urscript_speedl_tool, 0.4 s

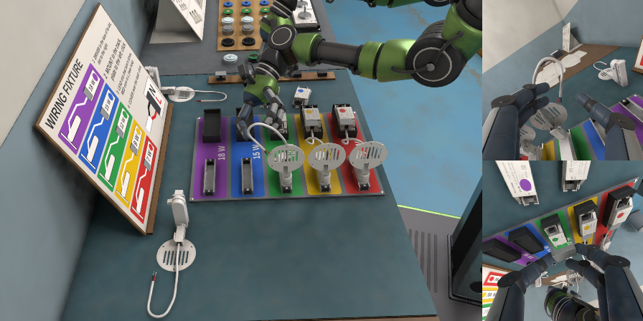R 84 627 1000, 6 79 -61, 97 -20 -16, 19, tips 0 -18 144, 12 25 147, -12 11 143. L 17 595 726, -8 19 -98, -81 57 18, 40, tips 0 29 145, 12 -28 147, -12 -28 146. Base. Camera 764, -2 69 73, 100 3 0

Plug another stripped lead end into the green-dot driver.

speedl(in_tool([0.000, 0.000, 0.000, 0.00, 0.00, 0.00]), a=5) # right
rq_move(247) # right
set_thumb([0.000, 0.000, 0.000]) # right
set_index([0.000, 0.000, 0.000]) # right
set_middle([0.000, 0.000, 0.000]) # right
speedl(in_tool([0.003, -0.003, 0.018, 0.00, 0.01, -0.03]), a=5) # left
rq_move(191) # left
set_thumb([0.000, -0.012, 0.000]) # left
set_index([0.000, 0.013, 0.000]) # left
set_middle([0.000, 0.010, 0.000]) # left
set_base([0.000, 0.000, 0.000])
